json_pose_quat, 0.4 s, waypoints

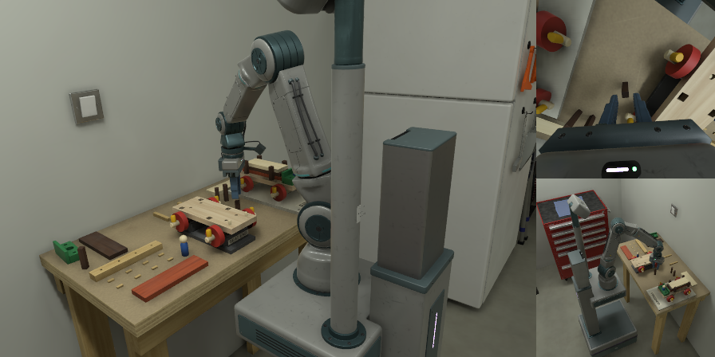R 449 -91 89, 0 0 -100, -54 84 0, 26. Base. Camera -415 743 575, 62 -71 -35, -76 -64 -5
{"arm": {"position": [0.449, -0.091, 0.089], "rotation": [0.001, 0.282, -0.959, -0.002], "gripper": 0.026}, "base": [0.000, 0.000, 0.000]}

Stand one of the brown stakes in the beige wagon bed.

{"arm": {"position": [0.449, -0.092, 0.086], "rotation": [0.000, 0.281, -0.960, 0.000]}}
